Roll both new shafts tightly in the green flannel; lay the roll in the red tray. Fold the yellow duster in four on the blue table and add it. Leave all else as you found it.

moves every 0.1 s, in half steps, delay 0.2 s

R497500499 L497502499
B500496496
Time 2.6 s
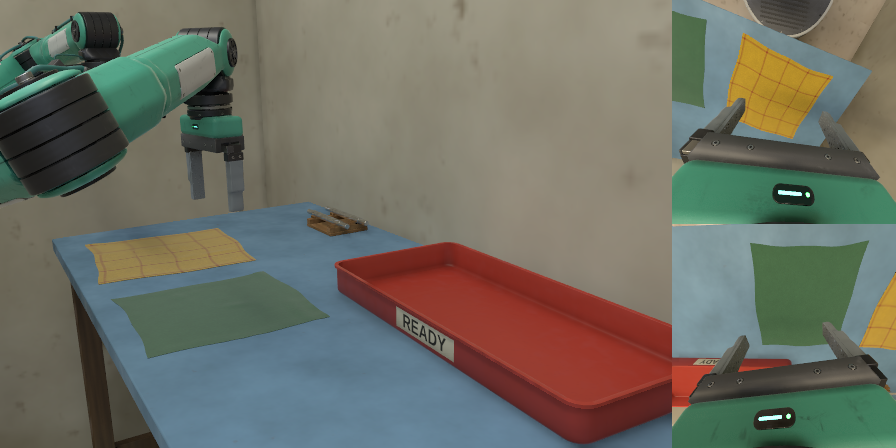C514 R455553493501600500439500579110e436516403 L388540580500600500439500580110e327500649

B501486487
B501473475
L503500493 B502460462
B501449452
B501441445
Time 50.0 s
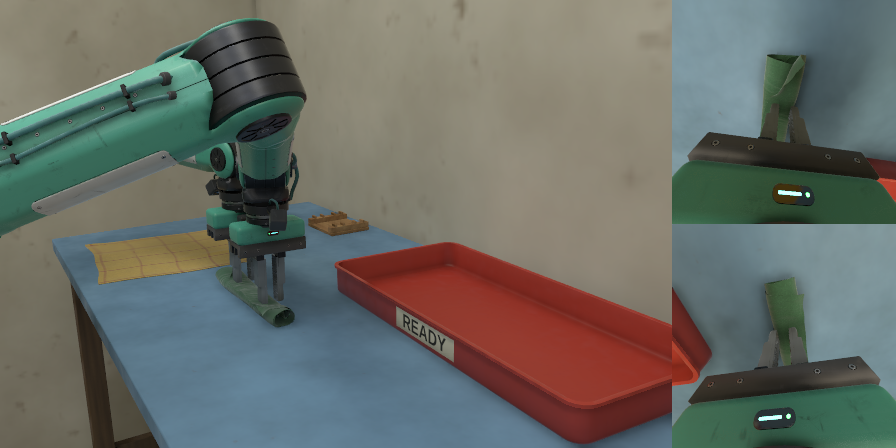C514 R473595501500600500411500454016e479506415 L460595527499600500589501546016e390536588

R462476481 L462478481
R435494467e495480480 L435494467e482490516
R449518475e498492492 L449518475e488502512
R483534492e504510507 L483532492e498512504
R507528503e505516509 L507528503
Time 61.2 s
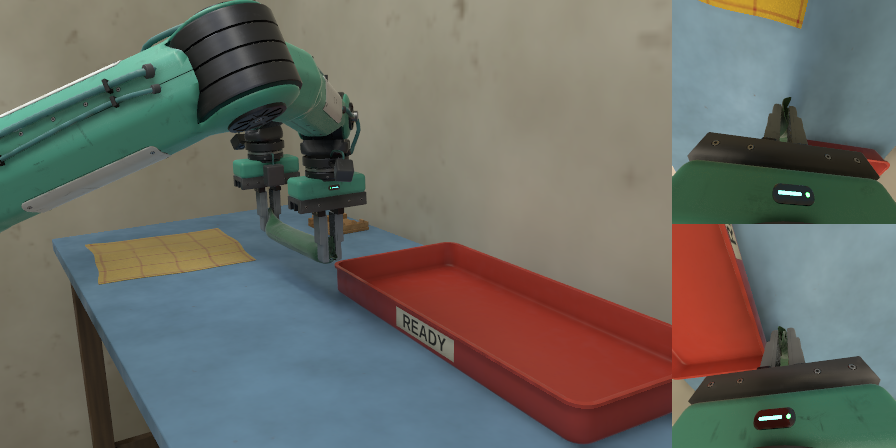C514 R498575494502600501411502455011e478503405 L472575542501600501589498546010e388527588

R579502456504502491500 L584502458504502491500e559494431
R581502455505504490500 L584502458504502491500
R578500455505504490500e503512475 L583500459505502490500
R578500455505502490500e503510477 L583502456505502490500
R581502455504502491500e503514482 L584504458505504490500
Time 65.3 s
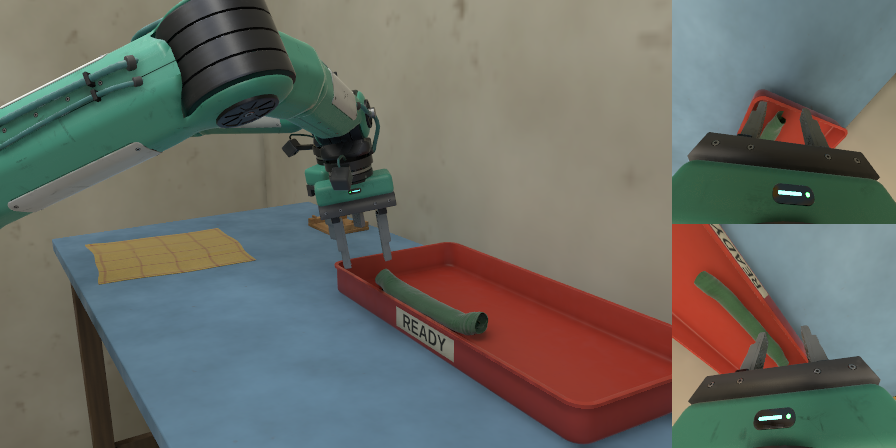C514 R509576488516599504401516499050e477501397 L504575530513599510568483571050e411525559

R399504553500530504500e488478557 L446504535496470500500
R399504553503530505500e487480559 L446506535495470503500
R401502553503530505500e485480560 L448504534495470503500
R401502553501530506500e481480565 L448504534497470502500
R401504553500530504500 L448504534496470500500
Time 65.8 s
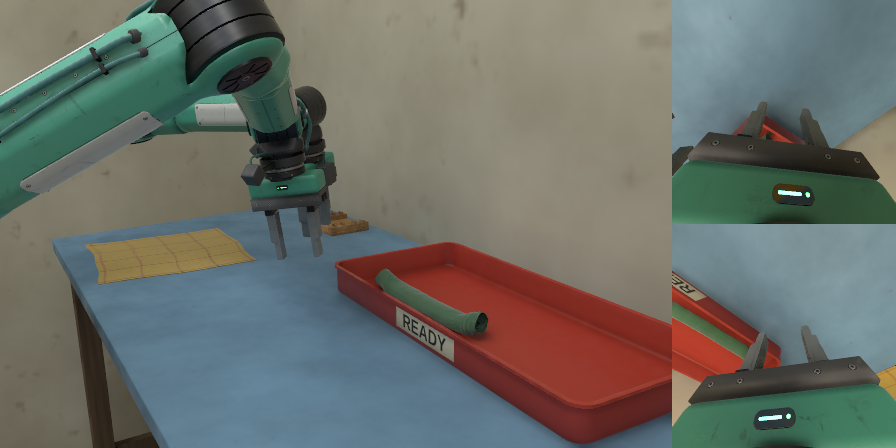C514 R483577502513599502404512526050e473494411 L491576539509599509546488588050e402525573

R400504552502530503500 L447504532494470501500
R400504552502530503500e472484569 L447504532495470503500
R400504552503530505500e467484572 L448504534497470502500
R401504553501530506500e465486573 L448504534497470502500
R403502552501530506500 L448504534497468502500
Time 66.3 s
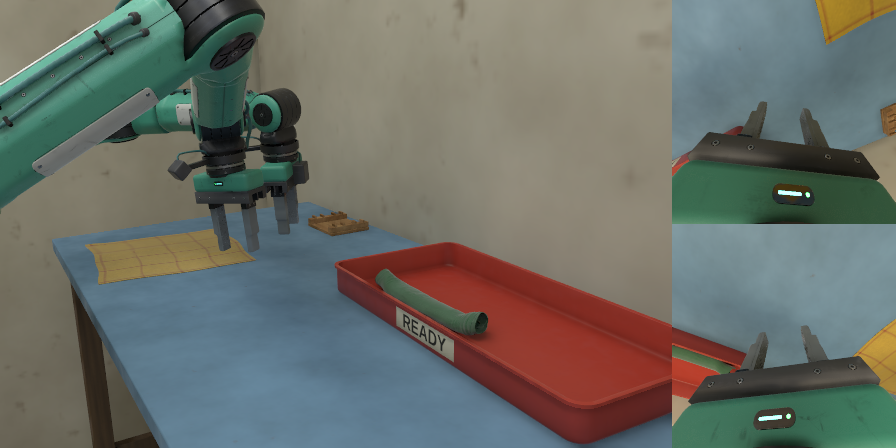C514 R457577516510600500415508552050e467489429 L477577548505600507520492598050e392526585

R401502553502530503500 L450504533497470502500
R400504552502530503500e455492572 L447504532494470501500
R400504552502530503500e449492571 L447504532494470501500
R400504552503530505500e447496567 L448504534496470500500
R402504551503530505500e446500566 L449506531497470502500
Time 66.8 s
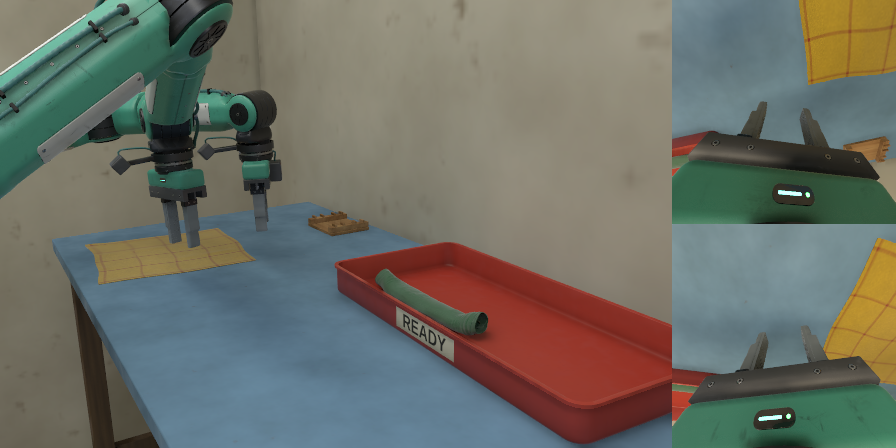C514 R431578530505600499432505573050e456486448 L464578557503600504492496600050e380527595

R403504552503530505500e444502565 L449510531497468502500
R405508551502528503500e443506563 L452518529497470502500
R418534543502524503500 L461542524497476502500e463516520
R437560531502518503500e482548555 L471562518497484502500e472522515
R465568516502510503500e505558539 L486560508498492501500
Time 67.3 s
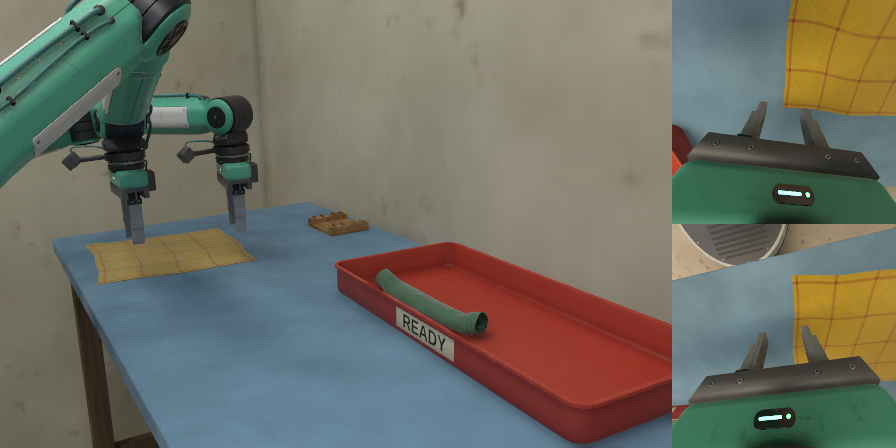C514 R405580544502600499454501589050e441485466 L451581566501600501465499594050e366529603

R486558504501504502500e515552524 L496548500
R499532498e512528509 L500524496
L498508497
R501502497
hold
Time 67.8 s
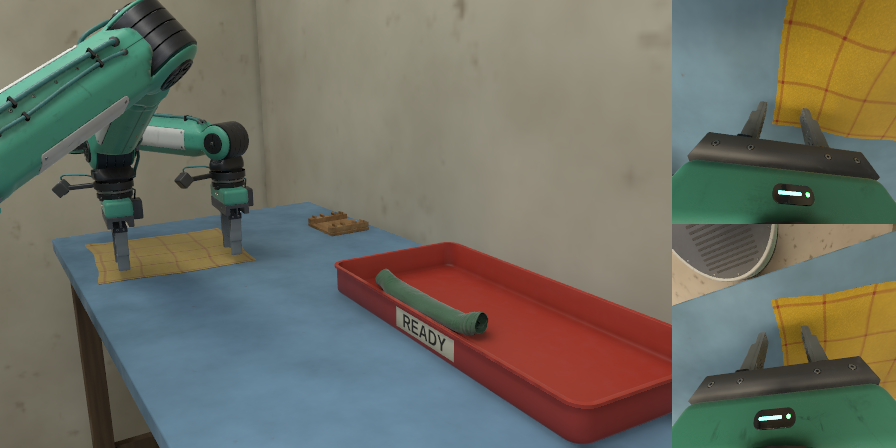C514 R399593547500600500460500592050e440496475 L448593568500600500460500592050e363533605

hold
hold
hold
L501498497
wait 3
R499514498500500500482e512522504 L501514497500500500482
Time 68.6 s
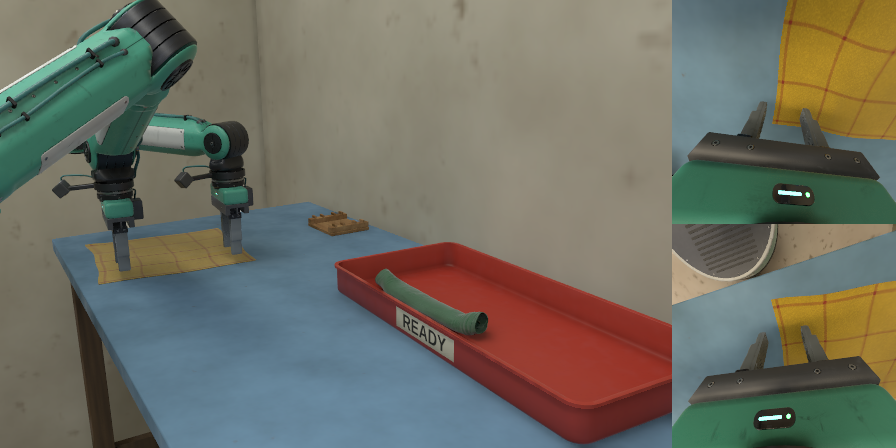C514 R399593547500600500460500592050e440496475 L448593568500600500460500592050e363533605

R496528498e520538506 L502528496
R497534499e517540508 L504536495
R499530498e514534508 L504530495
R498518497e510524505 L501518495
R498508497
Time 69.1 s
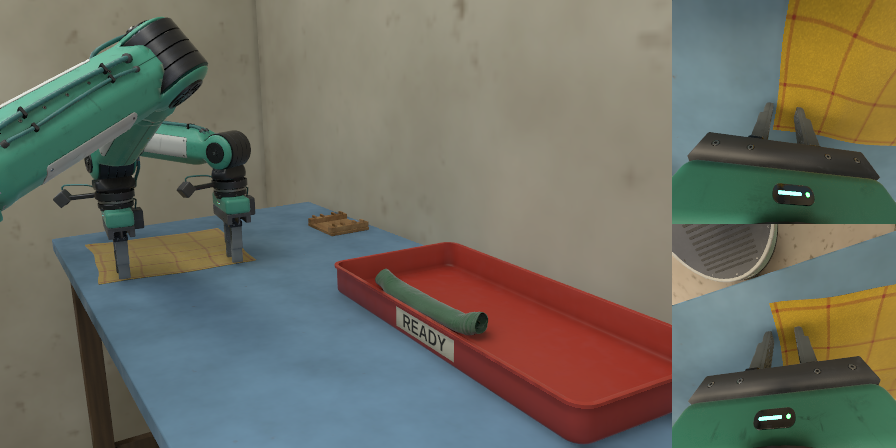C514 R399598547500600500460500592032e443502476 L449598567500600500460500592032e364535605

hold
hold
R499506498498500501468 L499506498500500500468
hold
hold
hold
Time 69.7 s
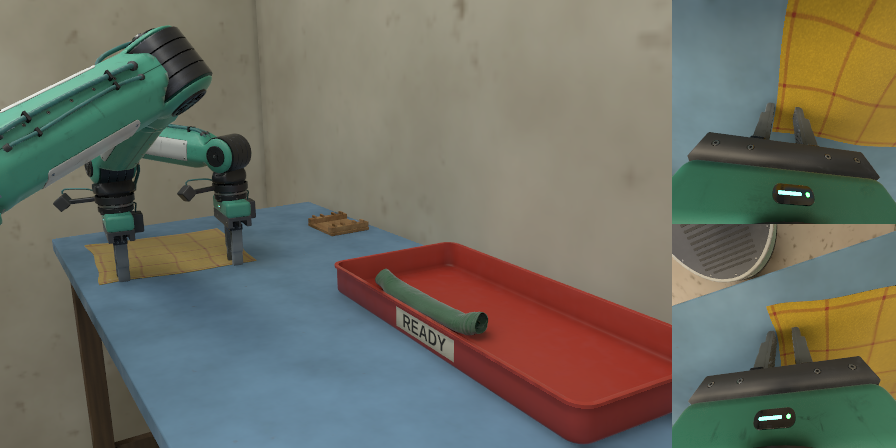C514 R398599547500600500460500592013e444505477 L449599567500600501460499592018e364536605

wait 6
R500502496 L500502496
R500494496 L500494496
R501490497 L500490496
hold
hold
hold
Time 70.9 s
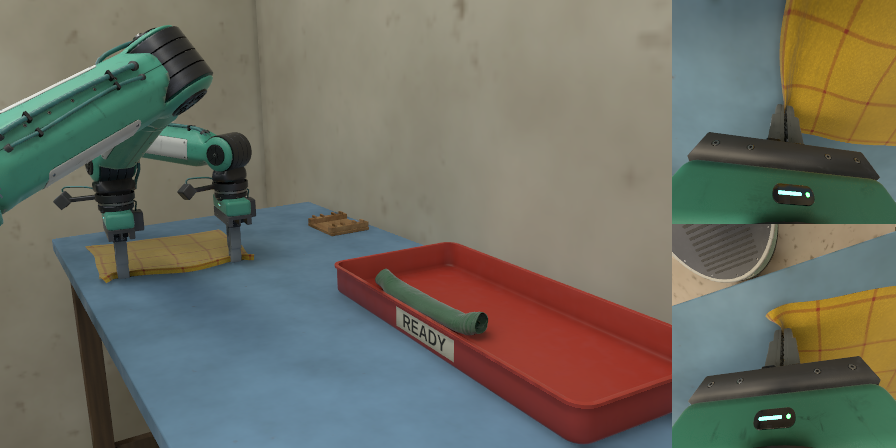C514 R398598547500600500460500592002e444504476 L449598567500600500460500592002e364536605

hold
hold
R508484479 L509484480
R520466455 L520468460
R534460430e537456438 L532460434
R541466414500498500500 L542464418
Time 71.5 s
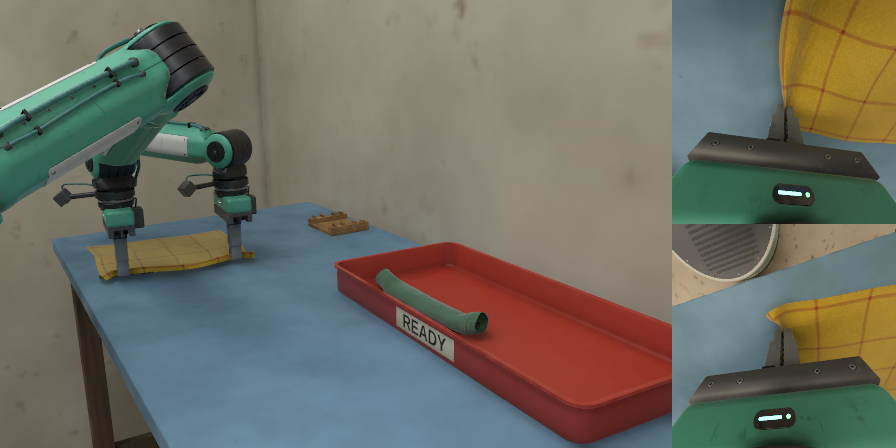C514 R400596545500600500460500592002e445503475 L450595565500600500460500592002e365535604

R545480405 L545478409499498498500e570486457
R546492402500496500500 L548492405499496498500e575488450
R547500401 L548498405
R547500401e543482413 L549498404500496500500
R547500401497496499500e537482412 L548498405
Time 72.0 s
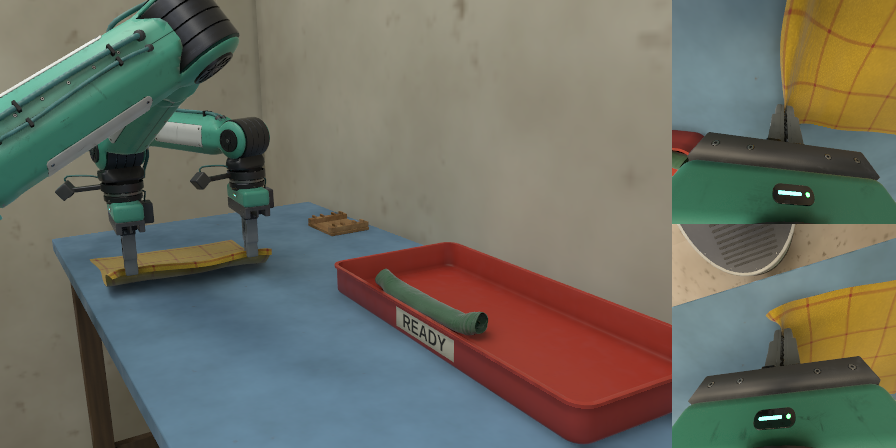C514 R411590522500600501458499591002e457493455 L462589543500600500458500591002e381531595

R546498402e536486405 L547500404501496497500
R547500404500496500500e533494400 L548500405501496497500
R544498407e529496398 L545496412
R535490423504498502500e522500402 L529486440505498501500
R518478454507498503500 L510472478509496504500
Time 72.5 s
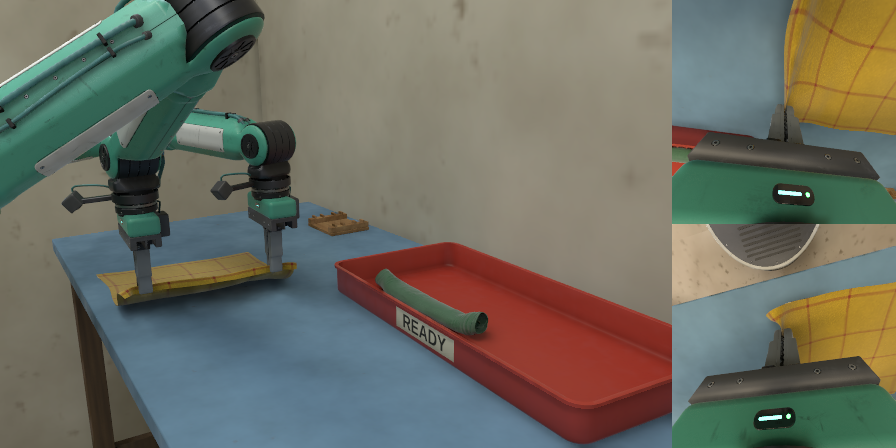C514 R424589496500600501456499590002e467489430 L474589518500600500456500590002e400530578

R492464510513498506500 L484460528516498507500
R466458563518498510500 L464456571520500509500
R451464593522500513500e496504543 L452468595523500511500
R448480602523500511500e493506558 L448486600523500511500
R448506600523500511500e496518570 L449510597522500513500
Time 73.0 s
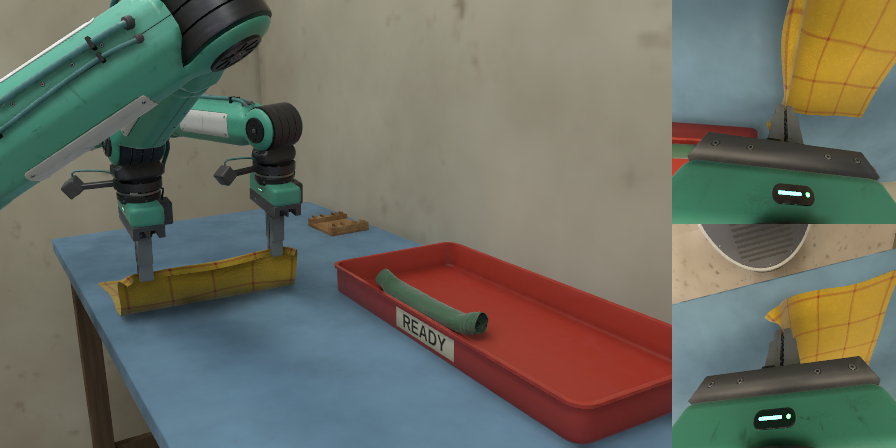C514 R424581497494599512455487588002e470489416 L473580521494599513455486588002e403524572

R449530597521500511500e497530579 L450532594521500511500
R451544593521500511500e495536583 L450546591520500509500
R452550590520500509500e492540582 L451548589520500509500
R456548581519500507500e487540578 L457546580515500509500
R461548571516500507500e484538570 L462546568511500507500
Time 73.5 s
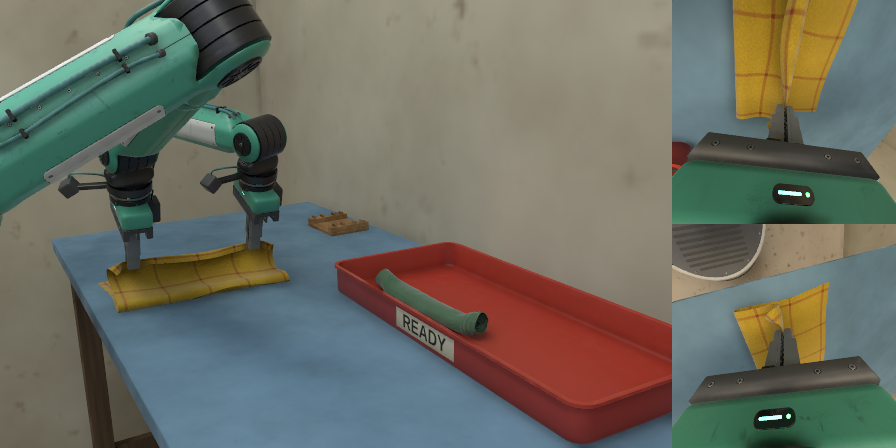C514 R411586522485594530457467584002e468494435 L460586546485594531457466584002e394522582

R471542555e487528555 L472540550
R480534536504500502500 L482530532504500500500
R490522518 L491518515
hold
hold
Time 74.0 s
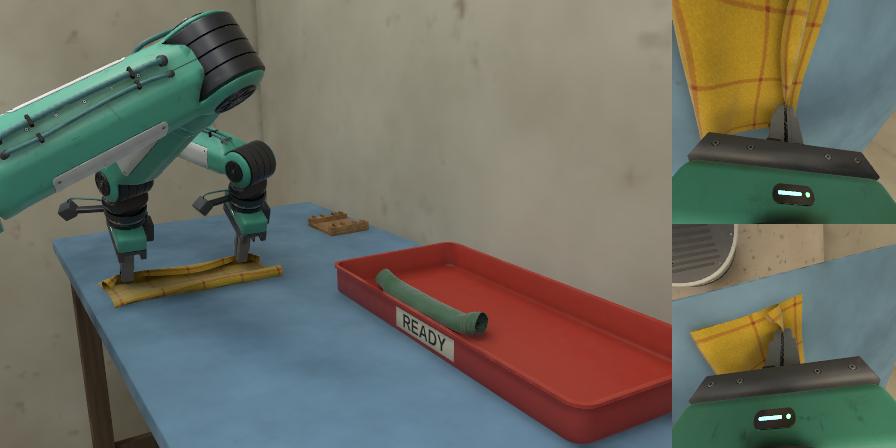C514 R403596537481591537458458581002e464502451 L453596561481591537459458581002e387526590

hold
hold
R497496502500500500530 L498494504501500502534
R494490509 L493490511
R486492523 L485492526500500500500
R480496536 L478492537e470488520
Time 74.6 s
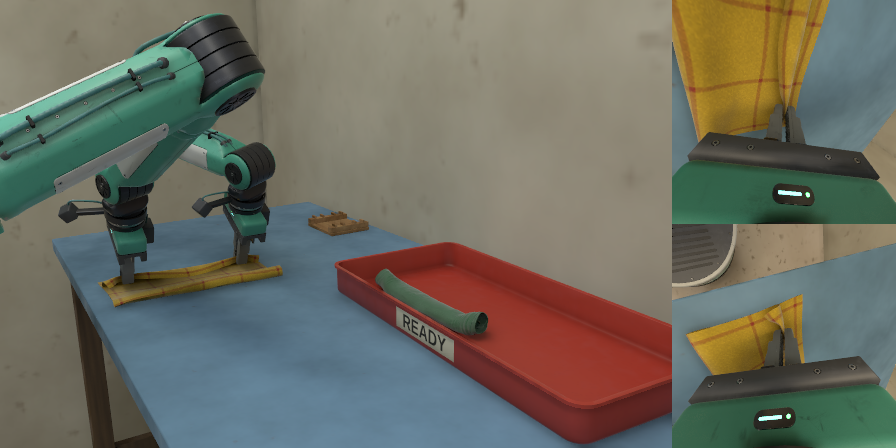C514 R403596537481591537459458581015e464503452 L453596561481591538459458581017e386526590

R475494543 L482472532
R477482540 L491446515500502500500
R493452511502496499500e493482497 L502442496497512502500
R511426479501492497500 L511454487492524502500
R529434452499482494500 L514476484490532504500
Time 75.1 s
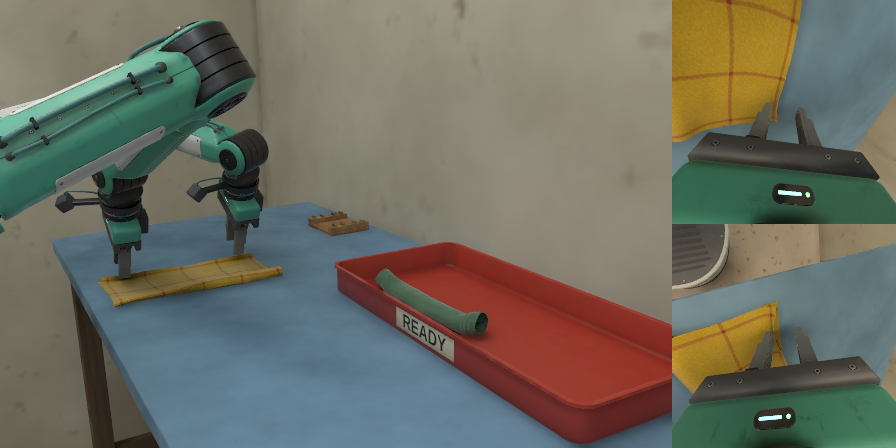C514 R398593546481591537459458581032e460504459 L449589568481591538459458581036e380522594

R539458437498472492500 L513492487490536504500
R543476429496466490500 L514502492490538504500
R543484429496464490500e537508430 L511506491489538505500
R543486429495464489500e531506432 L510506489489536505500
R543486429495464489500e528508434 L510506489489536505500
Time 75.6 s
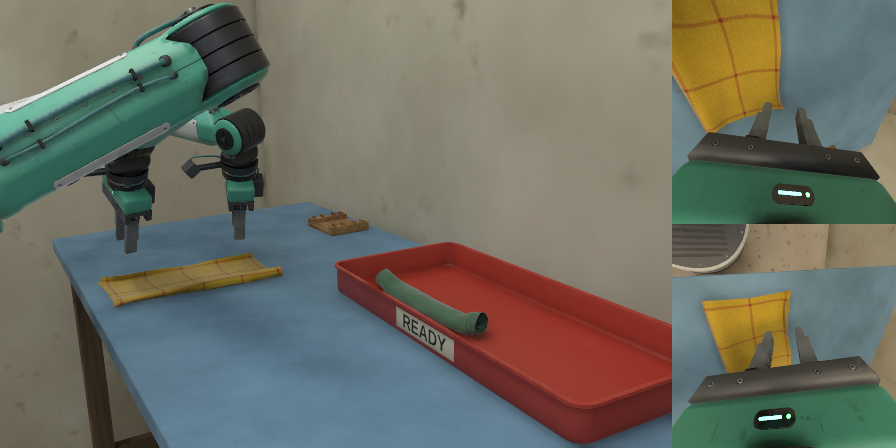C514 R406579535479592532442462572032e468500444 L452583565489593534485464592036e379520594

R543486429495464489500e527510432 L513506490489536502500
R543486432496464490500e521508435 L511506491489536502500
R543486432496464490500 L510508489489538505500
R544486431495466489500 L510506489489538505500
R544486431495466489500 L510506489488536503500
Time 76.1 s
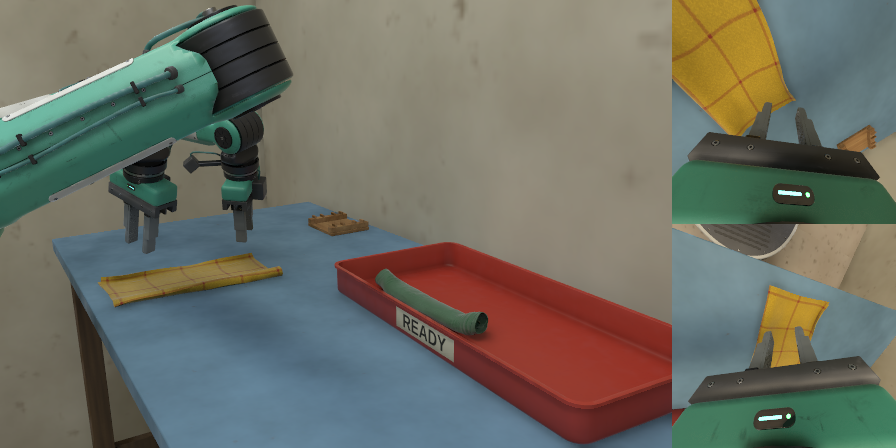C514 R418575516480595523418471549032e475502426 L456584563496596527518474595036e378522595

R543486432495464489500 L509506492489536502500e495504503
R543486432495464489500e506504433 L508506490490538504500
R544486431496464490500e503502432 L510506489490538504500
R544484431496466490500e502502433 L510506489489536505500
R544486431495466489500e500506434 L508506490489536505500
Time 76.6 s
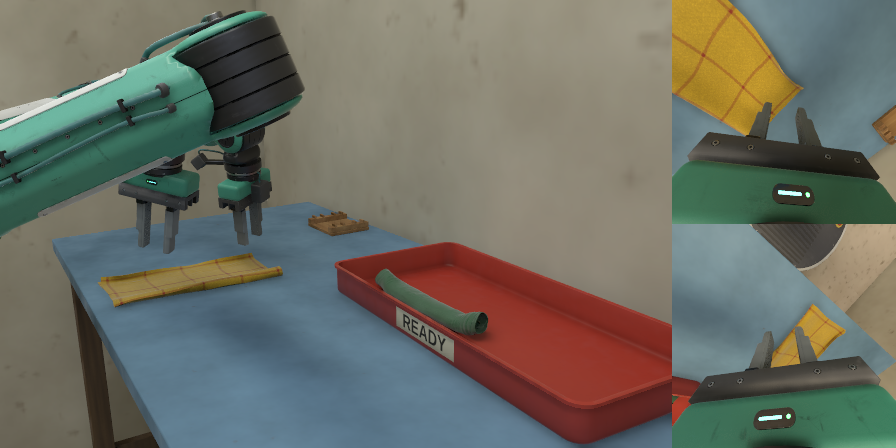C514 R430571498483598513404481521032e478504408 L458586560501598518551485585036e377524596

R545486432495464489500e497508434 L510506489488536503500
R545486432495464489500e494508433 L510506489489536502500
R544486431495466489500e493508434 L508508490490538504500
R544484433495466489500e492510432 L505512490490536504500
R544484433496464490500e488512435 L504524491492528502500
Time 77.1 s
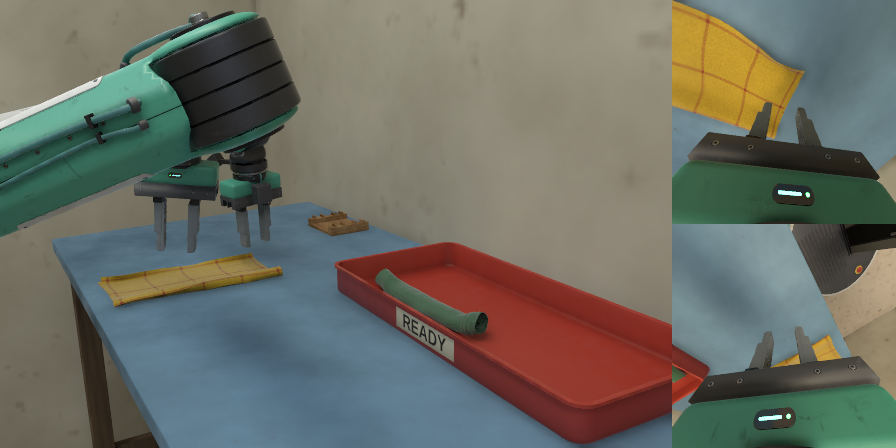C514 R442567480490599506401490490032e478506389 L461587558502600507576494564036e377527597

R544486433496464490500e485514434 L504534495494518501500
R539488441496470490500e486512443 L501526497497510502500
R530490453496476490500e487508456
R517494473499486494500
hold
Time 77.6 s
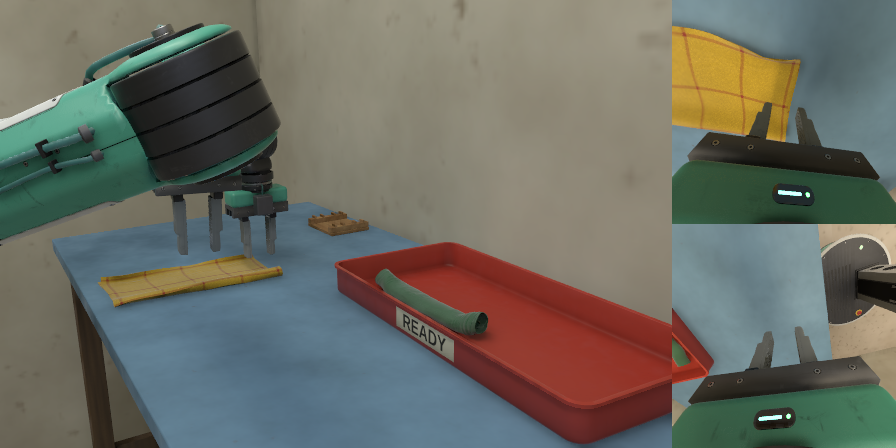C514 R454563463498600501408498460032e474509372 L463593556500600500589500546036e379531596

R500502500
hold
hold
hold
R498500501
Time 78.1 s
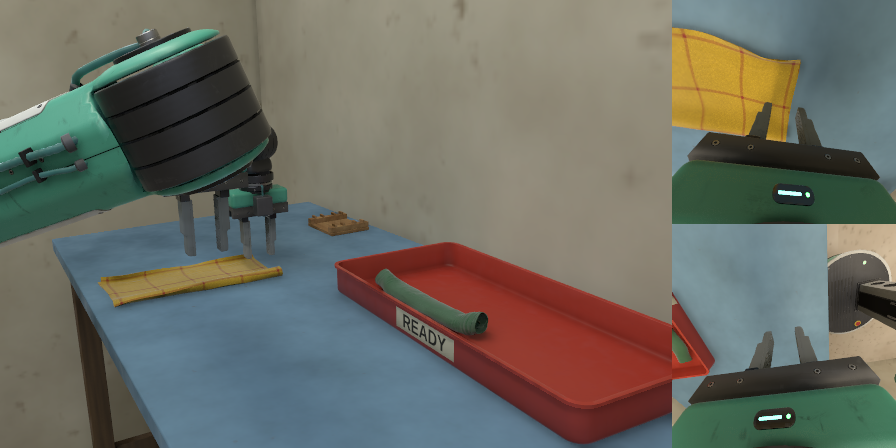C514 R457562460500600500411500455032e473510368 L463593556499600500589500545036e379531596

L498502501
hold
R497500499
L497500499
hold
L499508498
L500522496
L501532495
L501532495499500498500
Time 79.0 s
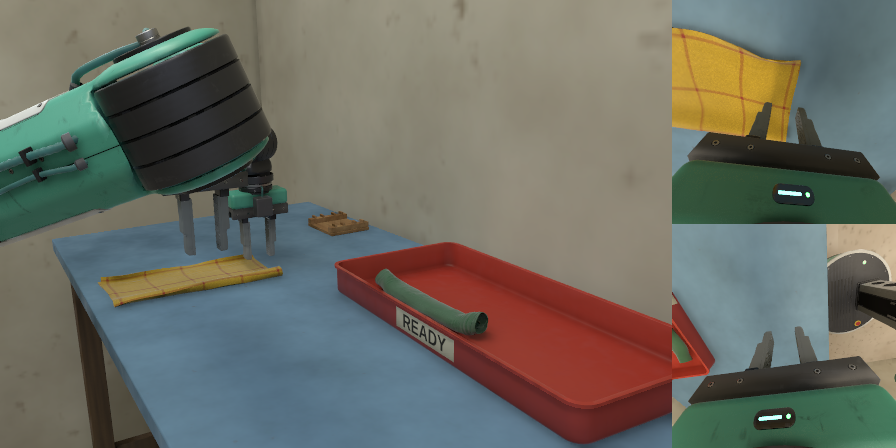C514 R457562460500600500411500455032e473510369 L463594556500600500589500546036e379532596

L500524496
L499512498
hold
hold
L497508499500500500464
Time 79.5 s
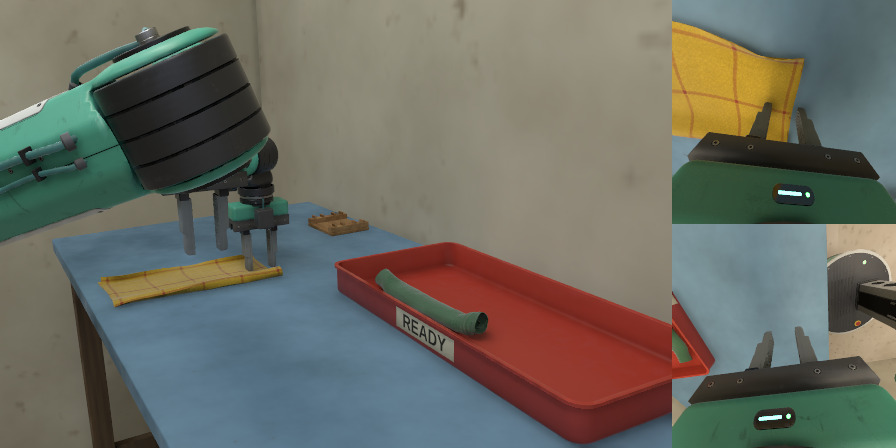C514 R457562460500600500411500455032e473510369 L463599555500600500589500546036e379535596

hold
hold
hold
hold
hold
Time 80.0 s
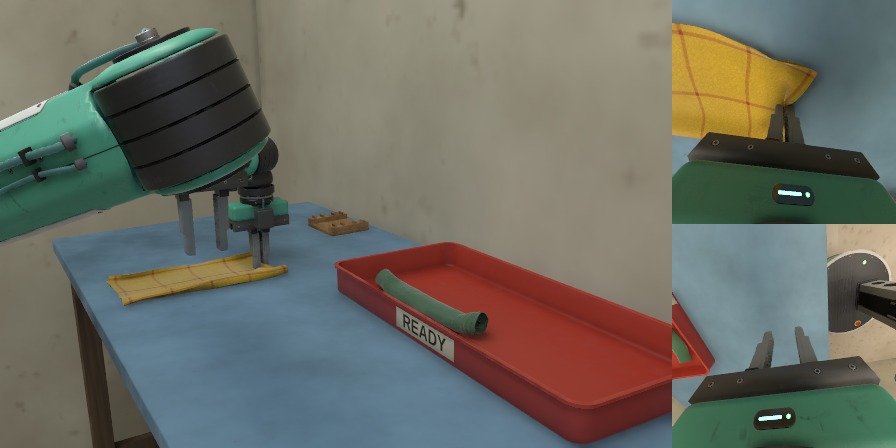C514 R457562460500600500411500455032e473510369 L463599555500600499589500546004e379535596

hold
hold
L498506501
L498498501
L497492499
L497492499
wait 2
L500500500
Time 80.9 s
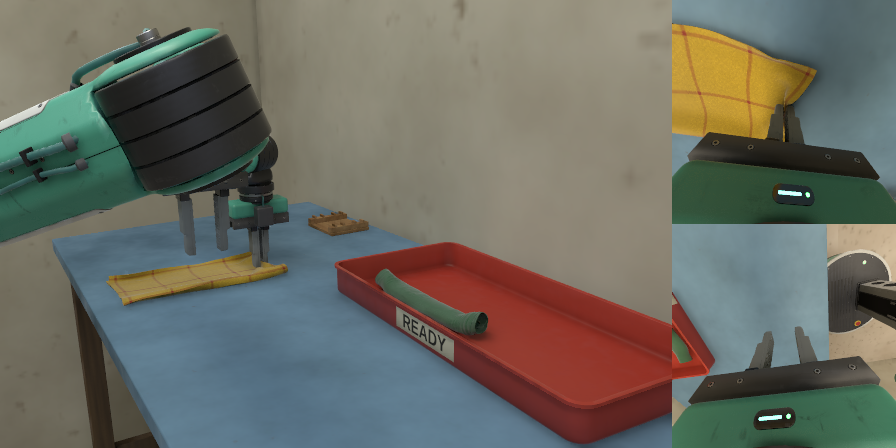C514 R457562460500600500411500455032e473510369 L463597555500600500589500546004e379534596

L497496499
L489474493
L474450485
L455432476499500503500
L438426468496500509500e476462510
L424432460493500516500e476466510
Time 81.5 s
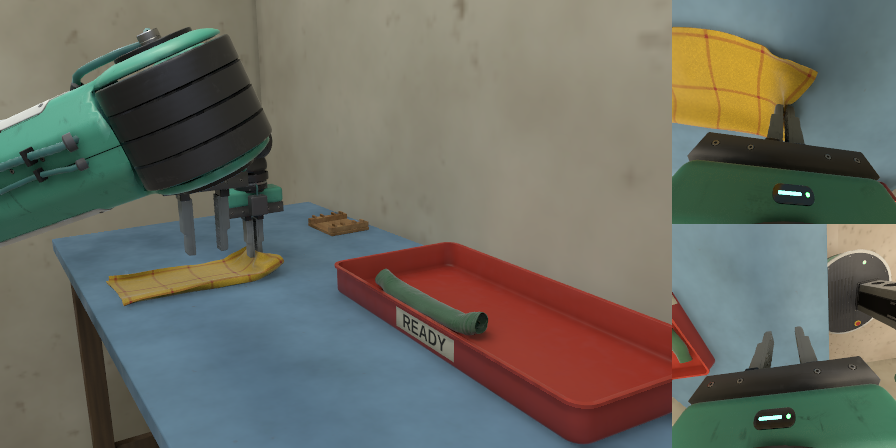C514 R457562460500600500411500455032e473510369 L460590553500600500589500546004e378532597

L412444455489500521500e476476510
L404462451489498523500e477484509
L399480449487498524500e475498513
L398510448486500527500e481510511
L401534450486500527500
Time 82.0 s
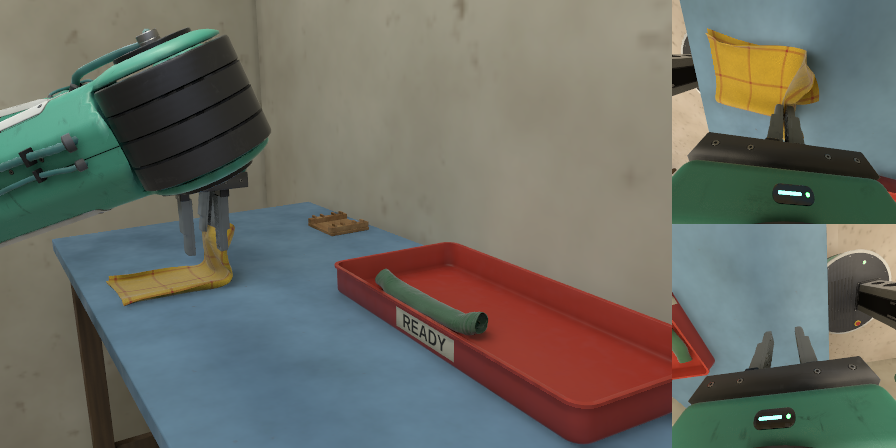C514 R457562460500600500411500455032e473510368 L438576542485599492588517545004e371524600

L410552452487500524500
L417558457487500522500
L435560467492500517500
L453556477496500509500
L468548482e493520507
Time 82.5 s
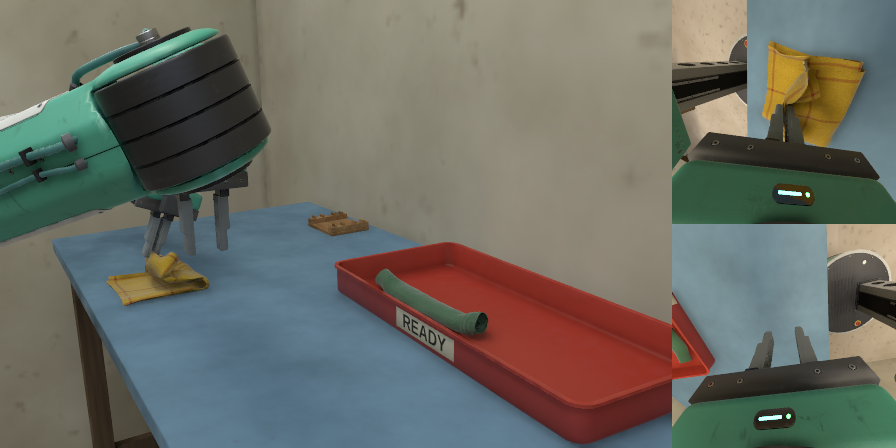C514 R457562460500600500411500455032e473510369 L415586530465592482582540542004e366531603

L476540487498500501500e497514502
L486524492
hold
hold
hold
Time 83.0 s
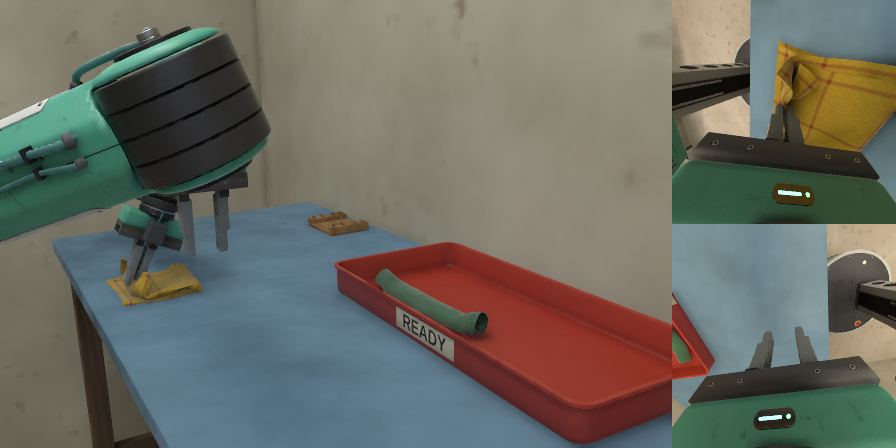C514 R457562460500600500411500455032e473510369 L409596527462591481581542542004e365537604

hold
hold
R490510525500500500510 L500496500500500500538
R482518551 L498492501
R473524575 L488492496
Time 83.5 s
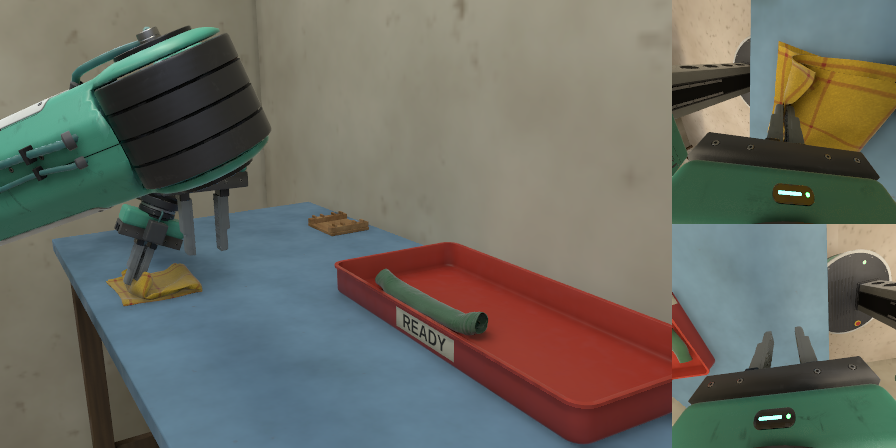C514 R457562460500600500411500455034e473509369 L409595527463591481581542542007e365537604

R469528587 L474494488
R466530594e517488612 L460496480
R466532594e509490611 L457492479
R466532594e505498612 L476466491
R466532594e501504612 L499440510501500497500
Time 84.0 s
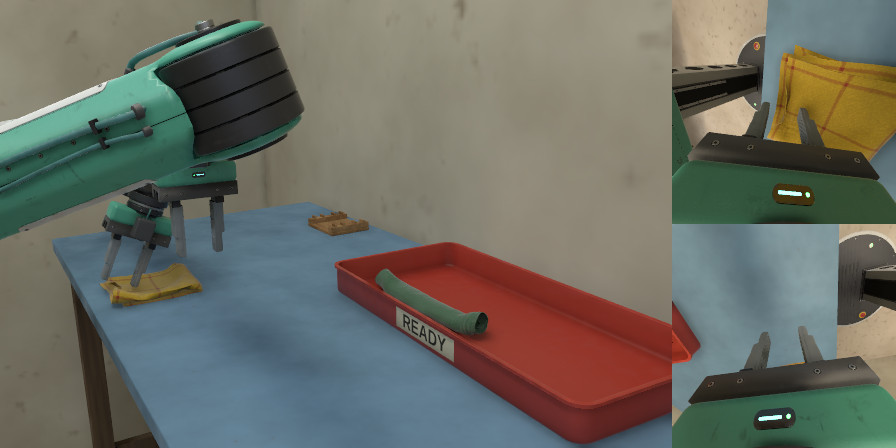C514 R449569482500600500411500455042e479507391 L403593524462591481581542542042e363536605

R467532595 L506434541505500490500
R469530594 L502446572508500483500
R466530594 L497456591511500479500e412476525
R466530594 L494464597513500478500e406480522
R467532593 L494466597514500477500e405488518
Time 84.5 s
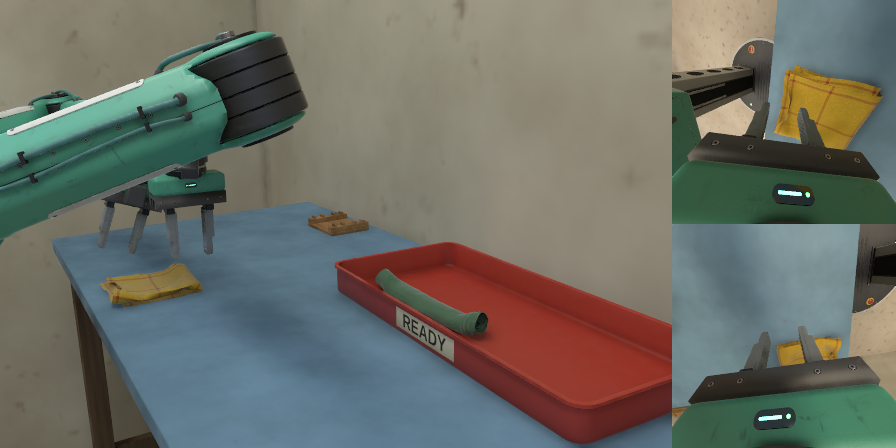C514 R441577507500600500411500455042e478508420 L402579534471594484584533543042e354529608

R469532594 L494468597513500476500e407498512
R469532591 L495466595513500476500e409500509
R471532586 L495466592513500478500
R478538560e473522563 L495472576510500482500
R490540530 L496482554509500488500
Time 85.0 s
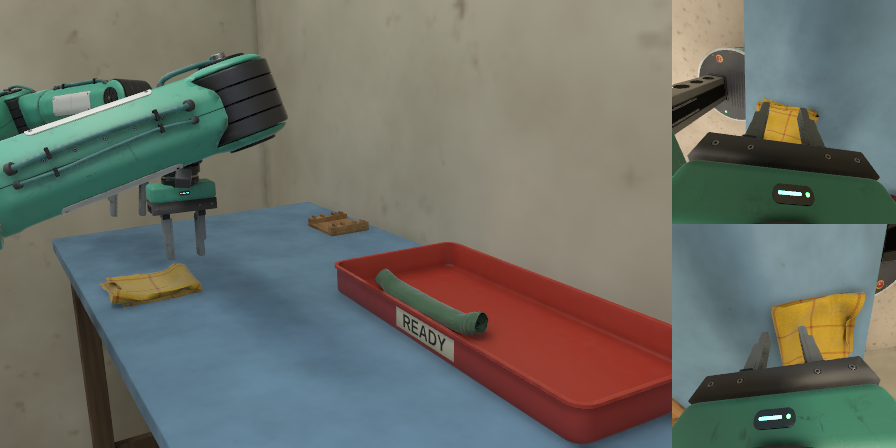C514 R432585532500600500411500455042e472513446 L401570560492600495588509546042e329527612

R497528507 L497490525505500492500
hold
L501500497502500499500
L501502497
hold
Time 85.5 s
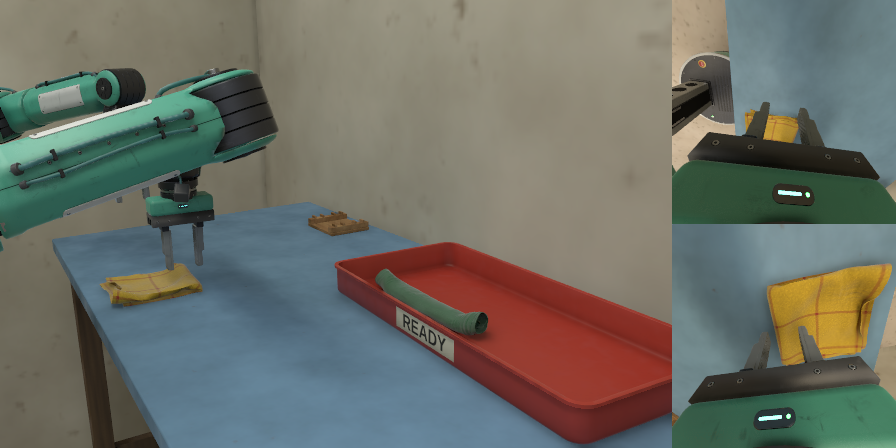C514 R430591538500600500411500455042e468518455 L400566570500600500589500546042e318528612

hold
hold
R501500497
L500500496
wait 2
L501502497
hold
R501508497
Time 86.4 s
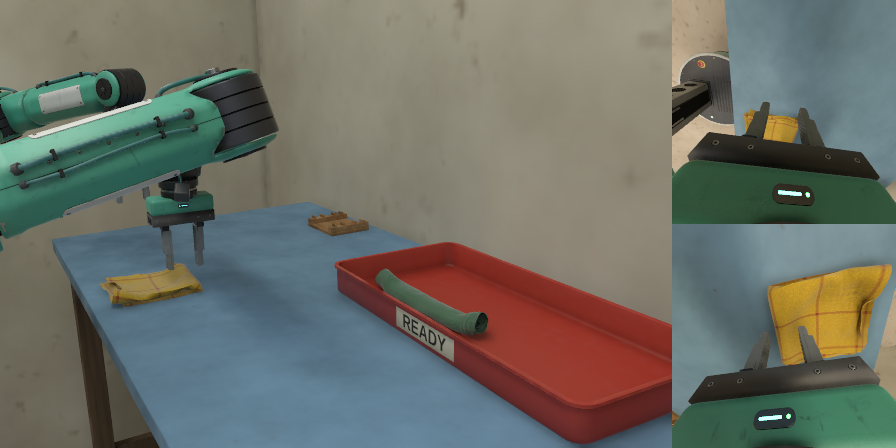C514 R430591538500600500411500455042e468518455 L400566570500600500589500546042e318528612

R501518497 L499500498
R501526497
R499530498
R499530498
R499526498
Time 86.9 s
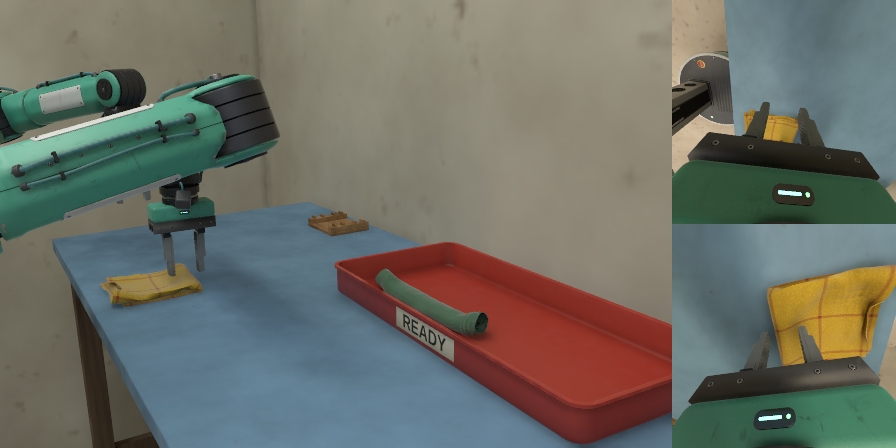C514 R430595538500600500411500455042e468519455 L401567570500600500589500546042e319528612

R499520498
R499510498499498498500
hold
hold
hold
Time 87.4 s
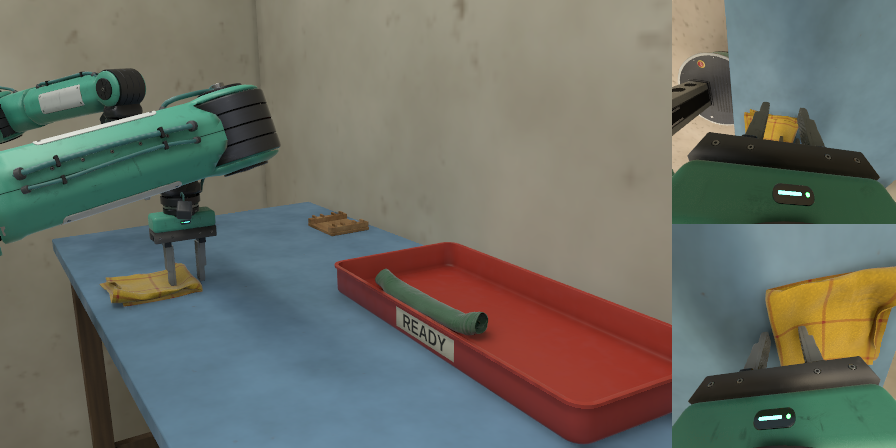C514 R430599538500600500411500454042e469522456 L400567570500600500589500546042e319528612

R500510496502500499460
R498510497502500499460
R499510498500500500461
R502510499
hold
hold
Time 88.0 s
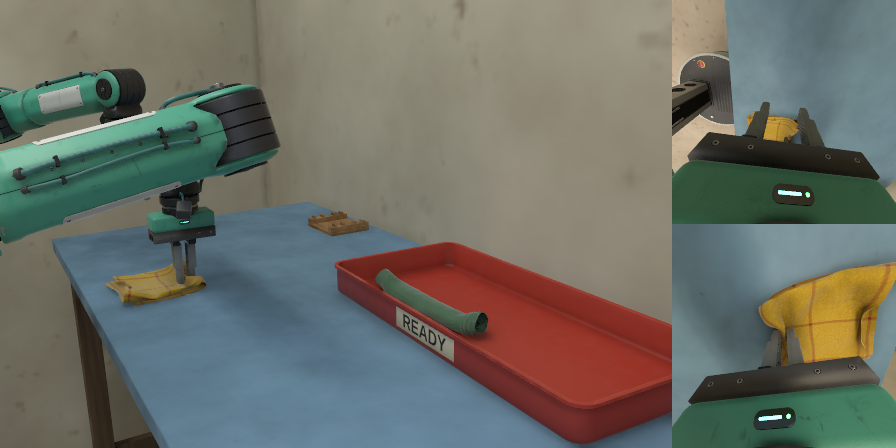C514 R430599538500600500411500454003e469522456 L400567570500600500589500546042e319528612

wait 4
R501506497
R501496497
R501492497e497488499
hold
hold
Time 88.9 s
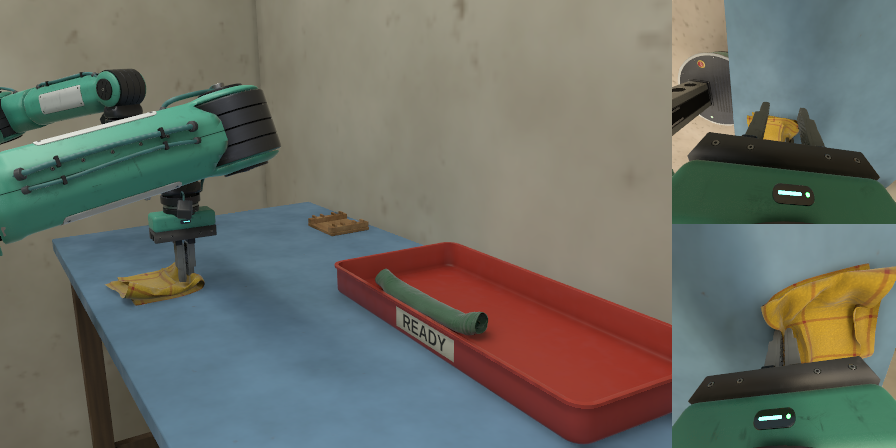C514 R430598538500600500411500454003e469522456 L401567570500600500589500546042e319528612

hold
R499500498
R502484499
R505456501
R512424504
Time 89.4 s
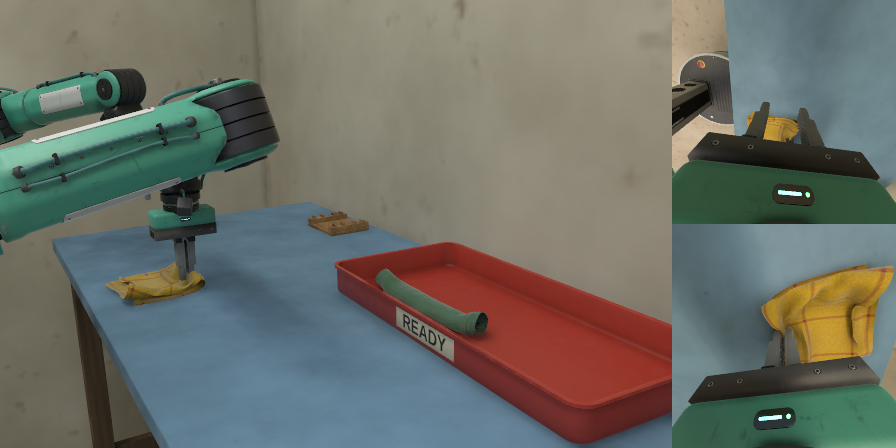C514 R430597538500600500411500454003e468521456 L401567570500600500589500546042e319528612

R519402507e493452488
R520390509e489448490
R520388506e488448488
R526394496e491452482
R537398480e499456468
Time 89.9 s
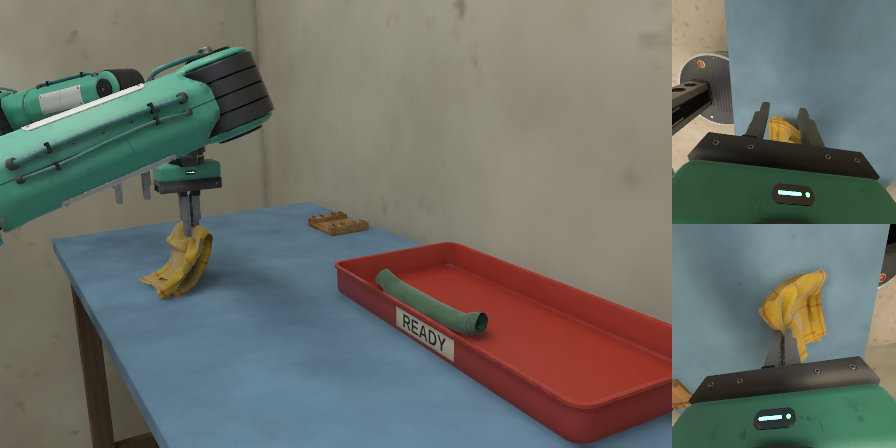C514 R434574540500600500411500454003e467511454 L400567570500600500589500546042e319528612

R548418456501502497500e513466448
R559446431e527478425
R566472415e535490411
R568490407502500499500e537500403
R566500405e533504400
